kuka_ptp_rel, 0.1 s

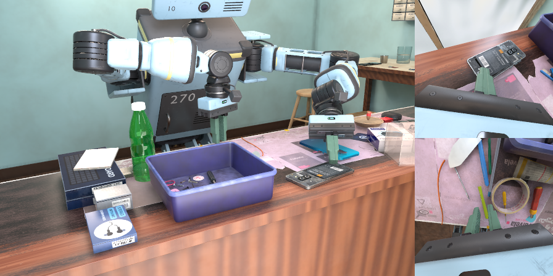R joints 141 25 -101 115 -79 80 66, 434 -65 46, 0 1 -100, 35 -94 -1, 18. L joints 119 46 -94 102 -126 36 37, 665 139 23, 66 -46 -60, -58 -81 -2, 0. Torso joints 263. Camera 1304 -478 366, -87 38 -31, 41 91 -4

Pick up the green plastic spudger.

R: PTP_REL {A1 0.02, A2 0.00, A3 0.01, A4 0.05, A5 0.00, A6 0.00, A7 0.05}
L: PTP_REL {A1 0.00, A2 0.03, A3 0.01, A4 0.06, A5 -0.04, A6 0.02, A7 0.04}
L: GRIP(0.2)
